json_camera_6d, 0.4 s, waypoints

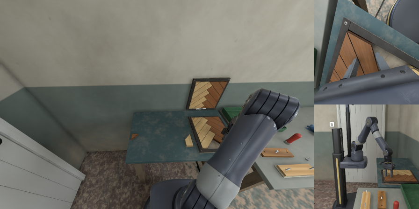R 479 261 752, 7 69 72, -67 56 -48, 52. Base. Camera 733, 0 -75 -66
{"arm": {"position": [0.479, 0.261, 0.752], "rotation": [0.736, 0.446, -0.509, -0.673, 0.564, -0.479], "gripper": 0.052}, "base": [0.000, 0.000, 0.000]}

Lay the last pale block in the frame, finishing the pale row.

{"arm": {"position": [0.479, 0.258, 0.750], "rotation": [0.735, 0.448, -0.508, -0.674, 0.563, -0.478], "gripper": 0.060}, "base": [0.000, 0.000, 0.000]}
